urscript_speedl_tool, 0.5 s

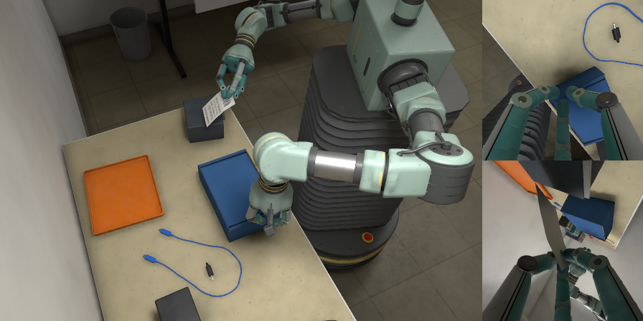R -29 806 812, -28 34 -90, 96 0 -29, 0, tips 0 -6 147, 7 5 147, -5 3 146. L 71 828 434, 0 100 0, -91 0 -41, 12, tips 0 14 146, 12 -7 147, -12 -7 147. Base. Camera 978, 1 81 58, 100 -1 0

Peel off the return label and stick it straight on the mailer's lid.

speedl(in_tool([-0.067, 0.098, 0.197, -0.17, -0.01, -0.09]), a=5) # right
rq_move(254) # right
set_thumb([0.000, 0.000, 0.000]) # right
set_index([0.000, 0.000, 0.000]) # right
set_middle([0.000, 0.000, 0.000]) # right
speedl(in_tool([0.000, 0.000, 0.000, 0.00, 0.00, 0.00]), a=5) # left
rq_move(233) # left
set_thumb([0.000, 0.000, 0.000]) # left
set_index([0.000, 0.000, 0.000]) # left
set_middle([0.000, 0.000, 0.000]) # left
set_base([0.000, 0.000, 0.000])
